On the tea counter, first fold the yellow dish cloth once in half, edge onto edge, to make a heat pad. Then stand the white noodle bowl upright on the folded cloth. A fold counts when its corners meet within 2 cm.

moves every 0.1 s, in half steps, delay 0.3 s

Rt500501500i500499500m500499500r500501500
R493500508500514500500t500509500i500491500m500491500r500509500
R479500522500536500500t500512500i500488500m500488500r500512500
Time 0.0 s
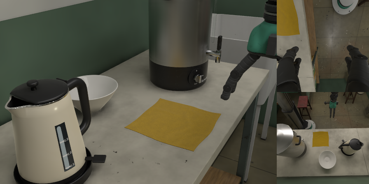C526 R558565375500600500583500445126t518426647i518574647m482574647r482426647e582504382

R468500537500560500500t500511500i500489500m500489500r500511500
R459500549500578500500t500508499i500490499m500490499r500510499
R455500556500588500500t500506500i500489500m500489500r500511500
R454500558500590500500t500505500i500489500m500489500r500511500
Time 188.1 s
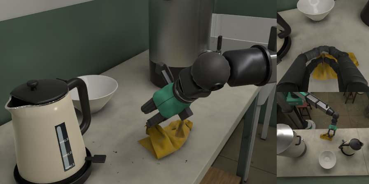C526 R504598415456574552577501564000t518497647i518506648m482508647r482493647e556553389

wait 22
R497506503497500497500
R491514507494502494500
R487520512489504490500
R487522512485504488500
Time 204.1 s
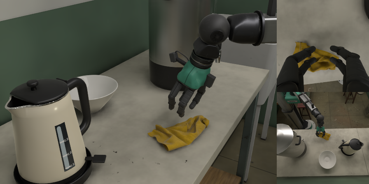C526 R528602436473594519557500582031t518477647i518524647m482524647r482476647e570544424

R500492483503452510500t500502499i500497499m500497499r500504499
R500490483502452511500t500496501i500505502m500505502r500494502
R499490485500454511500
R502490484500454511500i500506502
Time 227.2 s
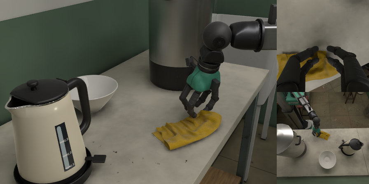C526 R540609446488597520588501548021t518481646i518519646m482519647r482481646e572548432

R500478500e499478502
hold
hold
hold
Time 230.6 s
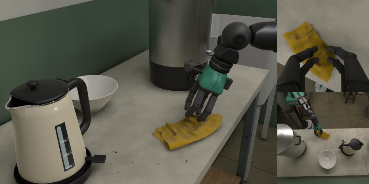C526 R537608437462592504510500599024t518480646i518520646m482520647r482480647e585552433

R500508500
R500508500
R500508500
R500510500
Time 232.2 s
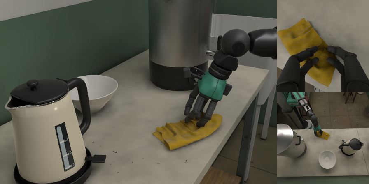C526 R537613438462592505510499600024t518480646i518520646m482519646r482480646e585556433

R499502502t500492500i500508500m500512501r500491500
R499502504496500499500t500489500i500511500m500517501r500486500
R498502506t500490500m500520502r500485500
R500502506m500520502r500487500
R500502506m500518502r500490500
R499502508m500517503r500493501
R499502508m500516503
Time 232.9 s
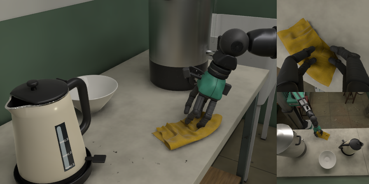C526 R537613438463593503510500600044t518470646i518530646m482526645r482469646e584556434

R499502508m500517503r500496501
R500502506r500497501
Rm500518504r500498502
R499502504500498500500m500519504
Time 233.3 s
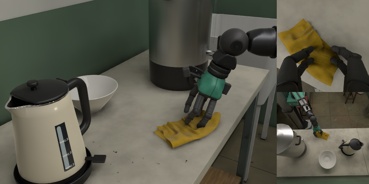C526 R537613439463593504510500599046t518469646i518531646m482528645r482466646e584556435

Rm500519504r500499502
Rm500520504
R499502504500500500500r500500502
Rm500521504
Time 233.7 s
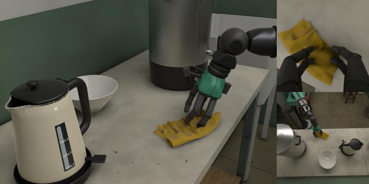C526 R537613440463593503510500600046t518469646i518531646m482529645r482466646e584556436

hold
R499502504502500501500m500522503r500501501
hold
R499500504504500501500m500523503
Rr500502501
Rm500523503
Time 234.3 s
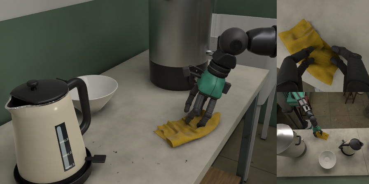C526 R537613440463593504510500599046t518469646i518531646m482529646r482467647e584556435

R498502506501498503500r500500502
R497502503
hold
Rr500497501
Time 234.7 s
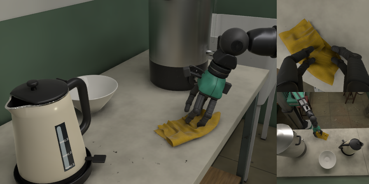C526 R537613440463593505510499599046t518469646i518531646m482532647r482471646e585556435

Rm500519502
Rm500518502r500496501
R496500505r500495502
hold
Rm500517502r500495502
R497500503r500494502
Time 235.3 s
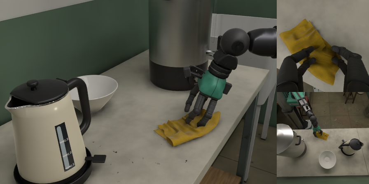C526 R537613440463593505510498600046t518469646i518531646m482533647r482471646e585556434

Rm500516502
hold
Rm500515502r500493501
R497500503
R497498503501500503500m500514502r500492501
R497498501503500503500
R497498501503500503500
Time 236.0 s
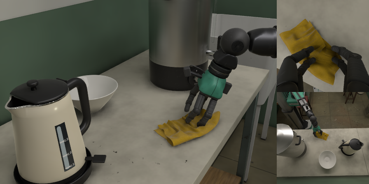C526 R537613440463593505509498600046t518469646i518531646m482533647r482471647e585556435

R497498501503500503500m500508501
Rm500505500r500494501
Rm500500499
Rm500497499
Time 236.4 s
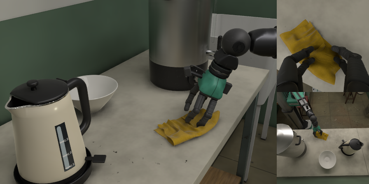C526 R537612440461592508510495599046t518469646i518531646m482542649r482468647e586556433

Rm500495499r500496500
R501500498500500500500m500494499r500498500
Rm500494499
R500500500m500494499r500500501
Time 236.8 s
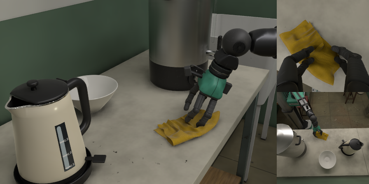C526 R537612440461592508510495599046t518469646i518531646m482540648r482466647e586556433

Rr500501500
hold
Rm500498500r500502500
Rr500503500
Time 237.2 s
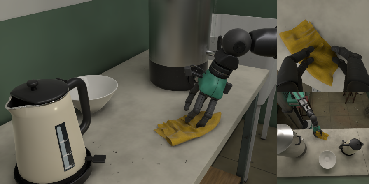C526 R537612440461592508510495599046t518469646i518531646m482533647r482465647e586556433

hold
R498502499503500499500r500503500
hold
Rr500502500
R499500502r500502500
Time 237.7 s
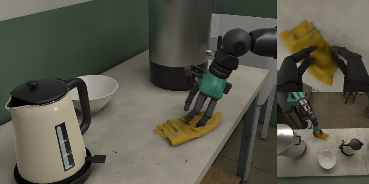C526 R537612440461592508510495599046t518469646i518531646m482531647r482468647e585556433

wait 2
R501500504t500495500i500506500m500506500r500497500
R500500506t500490500i500510500m500512500r500490500
R499500508500500500500r500489500
R500500506r500489500
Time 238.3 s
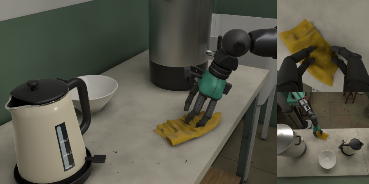C526 R537612440462592508510495599048t518468646i518532646m482532647r482468646e585556433

R500500506r500490500
R501500504500500500500
R501500504498500499500m500501500r500493501
R501500504m500499500
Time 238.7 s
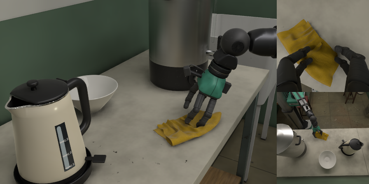C526 R537612442462592508510495599065t518459646i518540646m482542647r482460646e585556435

hold
Rr500498501
Rm500499500r500499501
Rr500500501
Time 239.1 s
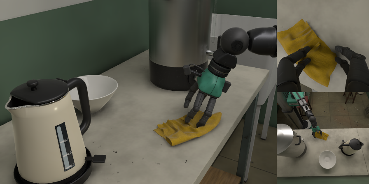C526 R537613443462592507510497599065t518459646i518540646m482542647r482456646e585556436

hold
Rr500501501
hold
Rr500502501
Rt500495500i500505500m500504500r500497501
R499500504t500490500i500510500m500509500r500491501
R500500506501500498500r500489500
R500502506498500499500t500495500r500489500
R500502506r500490500
R500500506
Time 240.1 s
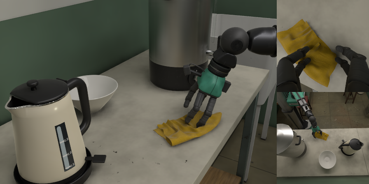C526 R537612443462592506510497599078t518452647i518547647m482547647r482454647e585556437

R501500504
hold
R500500500r500498500
Rr500499500
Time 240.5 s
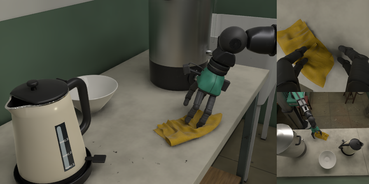C526 R537613445462592505510499600084t518450647i518550646m482550647r482446647e585556439

Rr500501500
hold
Rr500502500
R500498500t500504500i500495500m500496500r500503500
R502488501500500513500m500495500r500505500
R504478499498502525500i500495500r500505500
R498474495501516528500t500502500m500497500r500505500
R484476492504532525500r500505500
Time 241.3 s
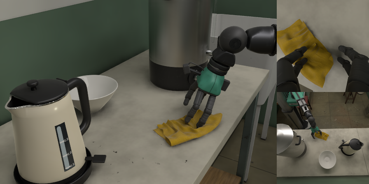C526 R537612445461592505510499599081t518451647i518548646m482549647r482447647e587556439

R476482489505544517500t500502500r500505500
R474488489503550510500t500499500i500496500m500496500
R472492488502550505500t500506500i500488500m500488499r500511500
R472494488501550503500t500502500i500497500m500497500r500504500
